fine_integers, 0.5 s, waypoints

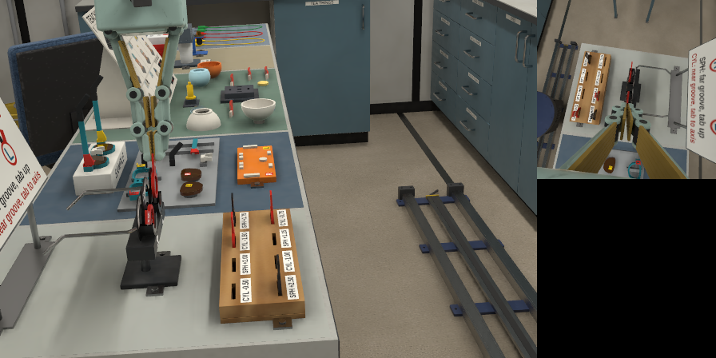R 941 226 173, 0 24 -97, 100 0 0, 1. Camera 797 1207 512, -2 -92 -38, -100 4 -5
94086,22594,17298,-20953,-20897,-2576,138

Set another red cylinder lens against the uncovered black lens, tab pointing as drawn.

94079,22603,16187,-20947,-20896,-2568,0
